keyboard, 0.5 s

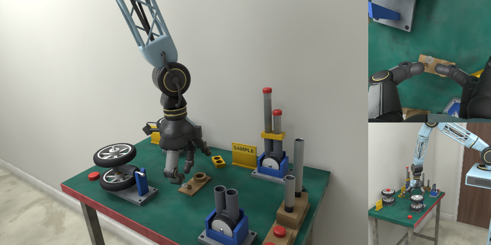R -40 381 635, 1 100 1, 40 -2 92, 20, tips 0 -23 158, 30 124 157, 0 21 160, -30 124 157. Camera 420, -4 33 94, 99 11 0

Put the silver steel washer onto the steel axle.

> f29
